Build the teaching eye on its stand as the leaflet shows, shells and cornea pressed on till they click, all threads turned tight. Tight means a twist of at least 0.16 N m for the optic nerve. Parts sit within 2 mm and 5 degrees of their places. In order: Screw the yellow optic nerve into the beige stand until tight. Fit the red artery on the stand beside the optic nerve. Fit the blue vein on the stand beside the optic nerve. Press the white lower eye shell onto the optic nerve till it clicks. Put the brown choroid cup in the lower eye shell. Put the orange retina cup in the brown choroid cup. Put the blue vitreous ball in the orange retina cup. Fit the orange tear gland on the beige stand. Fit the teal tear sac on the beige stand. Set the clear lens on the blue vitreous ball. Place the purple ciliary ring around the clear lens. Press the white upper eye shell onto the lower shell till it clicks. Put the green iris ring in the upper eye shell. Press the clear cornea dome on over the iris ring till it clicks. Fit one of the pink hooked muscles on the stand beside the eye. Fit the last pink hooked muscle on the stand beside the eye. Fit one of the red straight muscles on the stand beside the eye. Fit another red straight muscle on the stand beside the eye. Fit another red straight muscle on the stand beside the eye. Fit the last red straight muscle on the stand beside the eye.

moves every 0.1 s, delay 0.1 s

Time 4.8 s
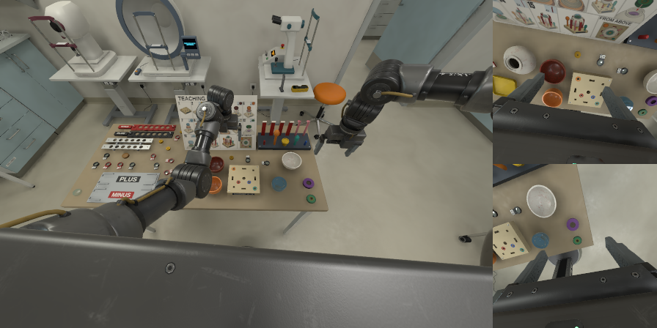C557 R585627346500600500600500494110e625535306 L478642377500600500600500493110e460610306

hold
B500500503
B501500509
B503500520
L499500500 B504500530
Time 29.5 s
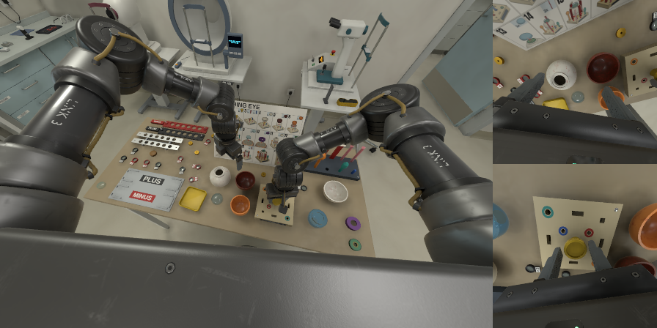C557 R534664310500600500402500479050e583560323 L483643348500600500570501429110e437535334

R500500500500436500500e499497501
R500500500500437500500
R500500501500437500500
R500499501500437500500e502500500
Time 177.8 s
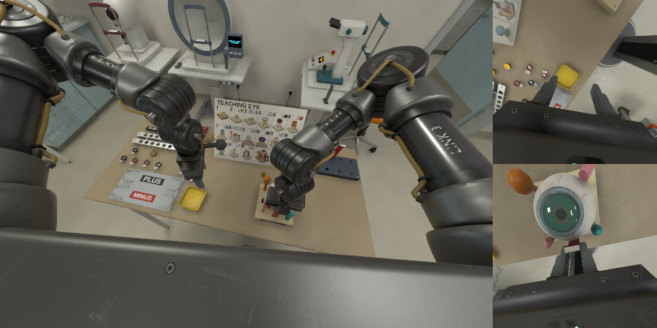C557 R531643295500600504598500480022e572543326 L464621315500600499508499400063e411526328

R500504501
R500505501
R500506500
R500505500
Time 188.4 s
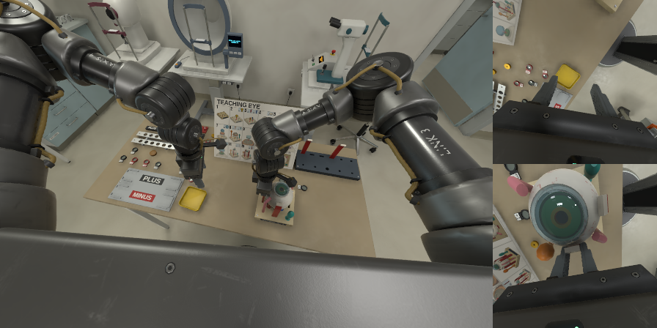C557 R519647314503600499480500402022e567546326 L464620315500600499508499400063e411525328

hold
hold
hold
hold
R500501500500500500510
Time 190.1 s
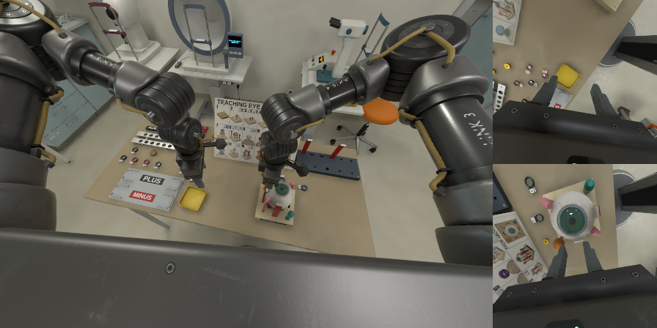C557 R525629316503600500474500404032e576531325 L464620315500600499508499400063e411525328

R558495539500542501500e558497486
R558497541500545501500e555500484
R557500540500547500500
R557500541501547500500
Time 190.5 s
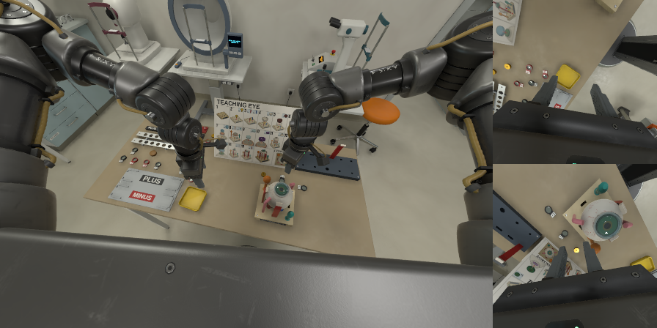C557 R545626329501600498431500428032e597529319 L464620315500600499508499400063e411525328

R556501541501547500500
R557503541502546500500
R558504539502542500500
R560505538501536499500
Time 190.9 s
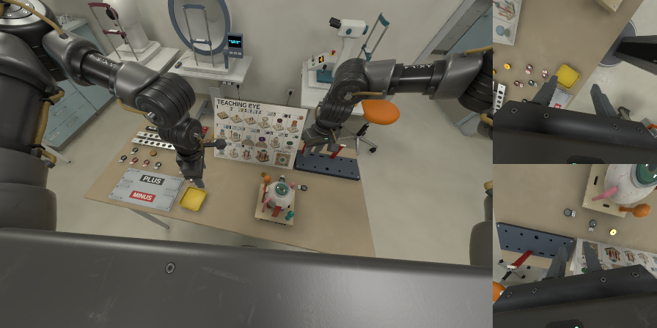C557 R566626345500600499402499482032e612532314 L464620315500600499508499400063e411525328

R559506537501524499500
R559507537501514499500e504505498
R559509536
R558510534
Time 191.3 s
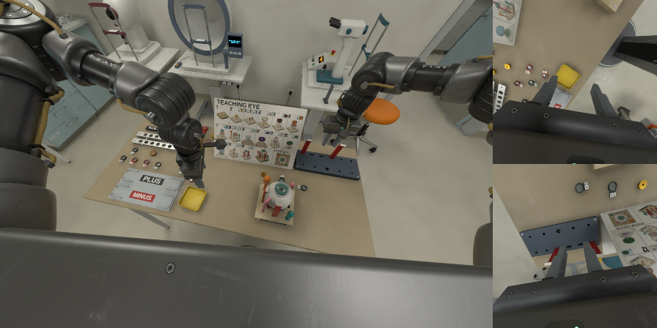C557 R589629360500600499402500519032e617535311 L464620315500600499508499400063e411525328

R553513530
R544515525
R528515516
R514512508
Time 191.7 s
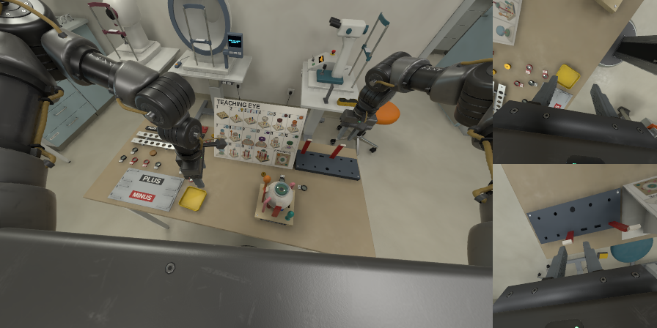C557 R609633371499600500402499520032e613540314 L464620315500600499508499400063e411525328

R503507503
R500503501
R499501500500500500500
hold
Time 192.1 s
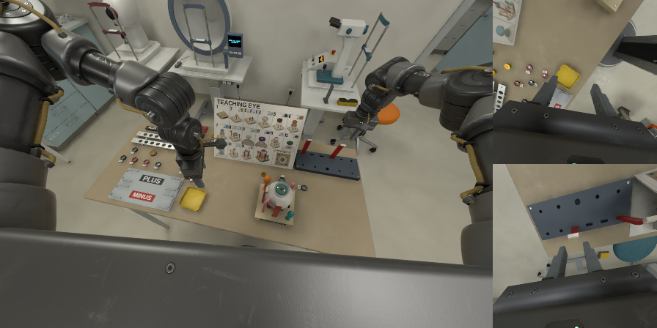C557 R613636373500600500402500520032e611544315 L464620315500600499508499400063e411525328

hold
hold
hold
R499499500
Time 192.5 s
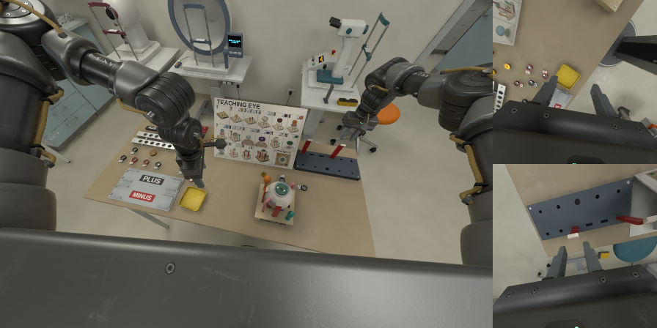C557 R613636373500600500402500520032e611544315 L464620315500600499508499400063e411525328

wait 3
R499508500
R499516499
R500527499
R501531500
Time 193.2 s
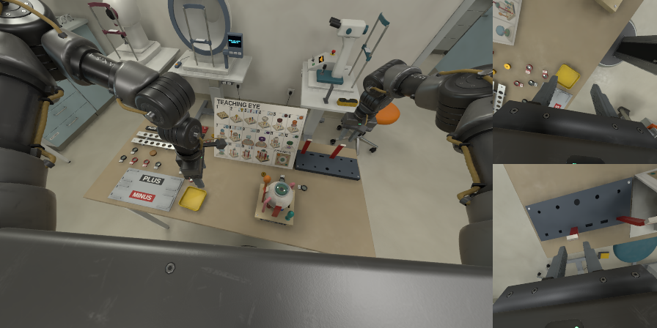C557 R613639373500600500402500520032e610546316 L464620315500600499508499400063e411525328

R500529500
R500520500500500500481
R500509500
hold
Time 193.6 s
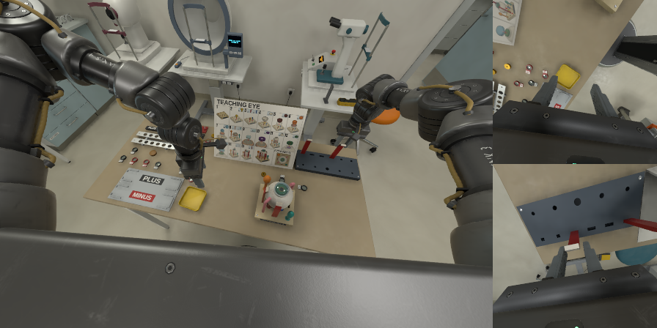C557 R613649373500600500402500520032e607553316 L464620315500600499508499400063e411525328

R500500500
R500499500
R500492500
R500483500
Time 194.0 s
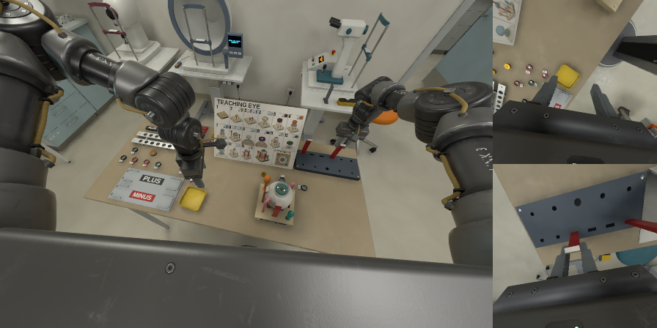C557 R613650373500600500402500520022e607554317 L464620315500600499508499400063e411525328

R498470498
R494463494501501500500
R487466486500504500500
R478477475500508500500e529484483
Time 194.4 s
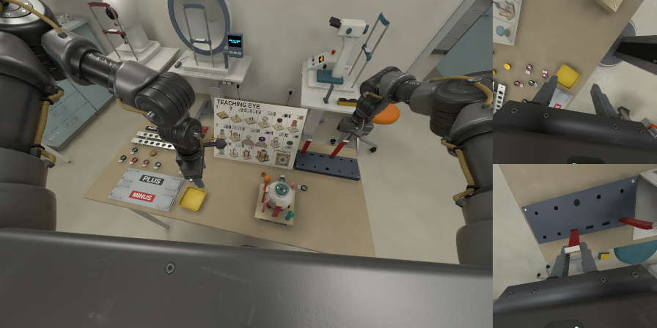C557 R612641372500600500402500520022e611546315 L464620315500600499508499400063e411525328

R469490463499517500500e531493481
R463495454499527501500
R459499449499536501500e525498482
R458500447498541501500e519499486
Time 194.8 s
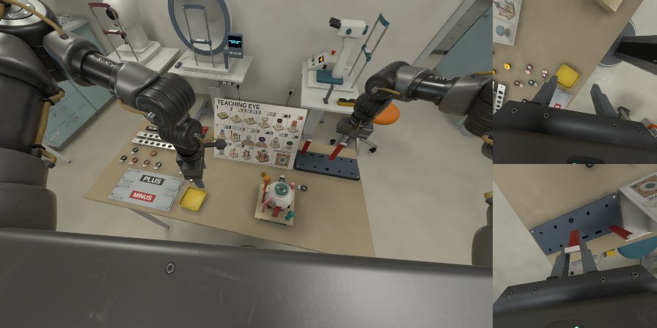C557 R602635360500600500408500540022e623543308 L464620315500600499508499400063e411526328

R457500448498543502500e512498490
R457500448498544502500e505497495
R456501448498544502500e500499499
R455502448498544502500
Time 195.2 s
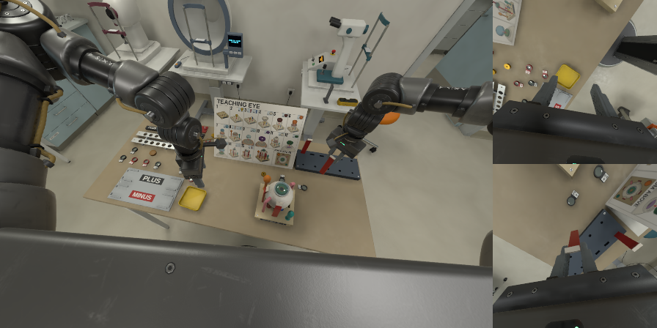C557 R586634341499600500442499582022e628541304 L464619315500600499508499400063e411525328

R454504448499543502500
R453504451499541501500e481505516 Le501499500
R450507454499535501500e468501524
R450509459499527501500e459502528
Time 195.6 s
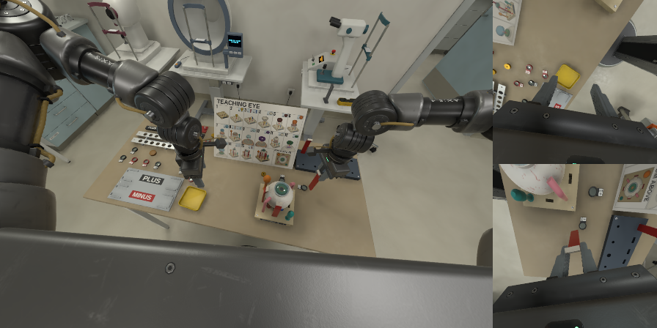C557 R569635322497600501494499600022e625543306 L464619315500600499508499400063e410525328

R454512468499516501500
R462514478
R476515487499502500500
R488513494
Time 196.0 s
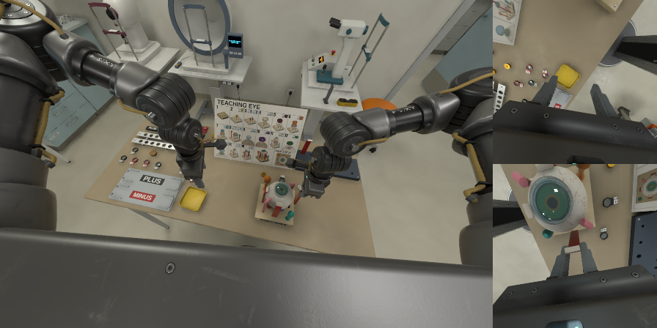C557 R553640309496600501519500598022e610546316 L464620315500600499508499400063e411525328

hold
R500503500
hold
hold
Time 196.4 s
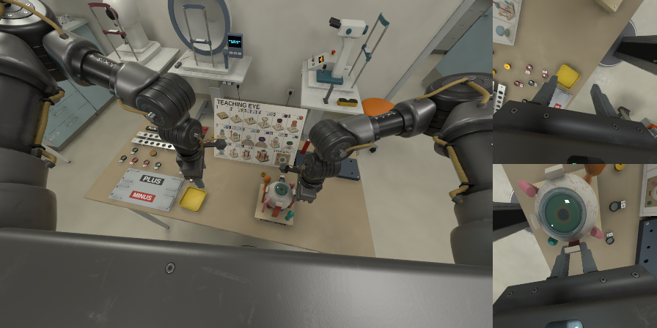C557 R549643307496600501520500598022e606550318 L464620315500600499508499400063e411525328

hold
R500501500
R499502500501500501500
R499504500
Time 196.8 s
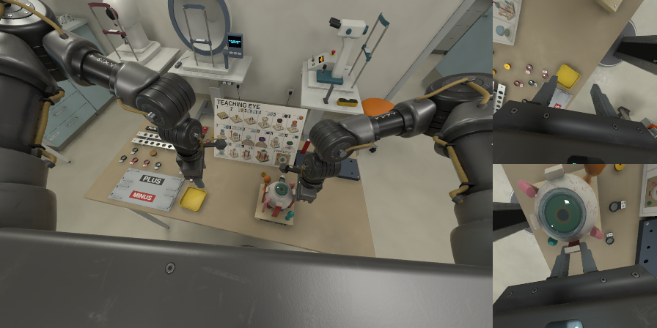C557 R549643307496600501520500598022e606550317 L464620315500600499508499400063e411525328

R499505500
R500506500
R500507500
R500507500
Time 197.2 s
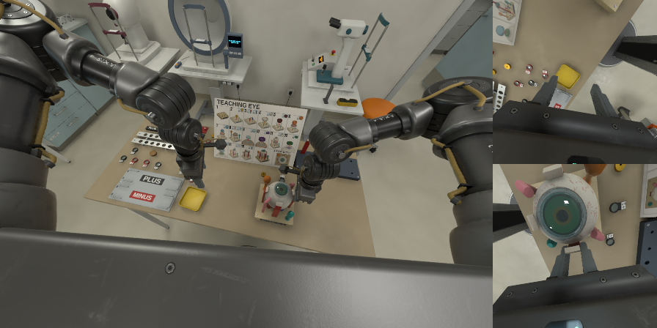C557 R549645308496600502520499598022e606551317 L464620315500600499508499400063e411525328

R500506500
R500505500
R500505499
R500504499
